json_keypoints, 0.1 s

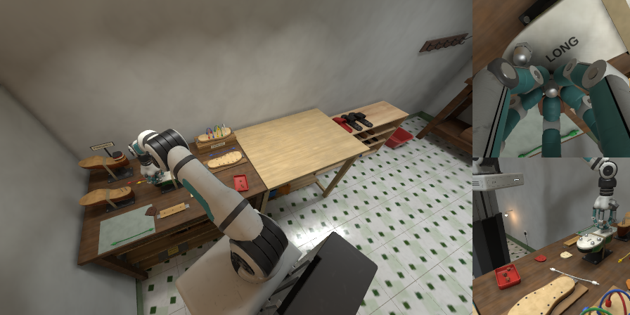R 739 75 136, 0 0 -100, -94 35 0, 18, tips 0 -17 146, 16 -5 146, 10 14 147, -10 14 147, -16 -5 147. Base. Camera 2 134 978, 49 -45 -75, -68 -74 0
{"arm": {"points": [739.0, 75.3, 256.0, 756.4, 68.7, 136.0, 721.1, 82.0, 136.1], "thumb": [0.0, -16.6, 146.1], "index": [16.3, -4.9, 146.5], "middle": [10.3, 13.5, 146.7], "ring": [-9.8, 13.9, 146.7], "little": [-16.2, -4.9, 146.7]}, "base": [0.0, 0.0, 0.000]}

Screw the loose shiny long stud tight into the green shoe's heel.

{"arm": {"points": [739.5, 75.6, 254.9, 754.3, 73.7, 134.8, 724.1, 77.5, 134.9], "thumb": [0.0, -12.6, 146.1], "index": [11.3, -3.9, 146.5], "middle": [7.3, 9.5, 146.7], "ring": [-6.8, 9.9, 146.7], "little": [-11.2, -3.9, 146.7]}}
